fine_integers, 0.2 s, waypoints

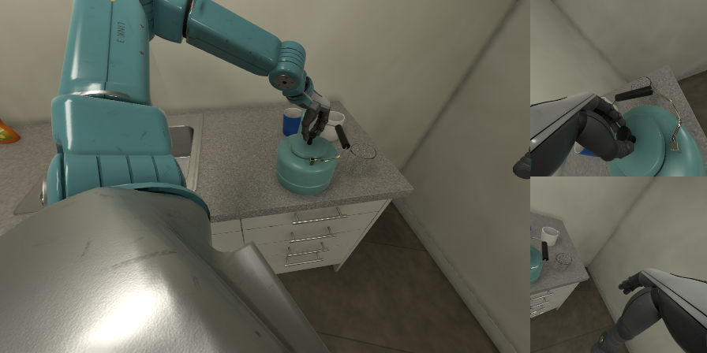R 408 40 398, 0 0 -100, 100 0 0, 96, tips 15 -12 123, 21 106 124, 4 106 125. L 482 393 176, 0 0 -100, -100 -9 0, 27, tips 15 -24 125, 22 -66 126, 5 -66 125. Camera 93 66 518, 39 56 -73, 82 -57 0
40775,3989,39848,-22218,-22205,4,9600,1501,-1199,12308,2122,10561,12426,403,10631,12534,48212,39259,17633,-23192,21134,-45,2684,1520,-2389,12464,2195,-6589,12588,453,-6558,12483

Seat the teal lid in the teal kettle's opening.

40776,3997,39852,-22219,-22205,5,9600,1500,-1198,12309,2123,10560,12426,403,10630,12534,48224,39266,17627,-23186,21134,-48,4430,1521,-1385,12364,2144,-7794,12487,453,-7707,12488
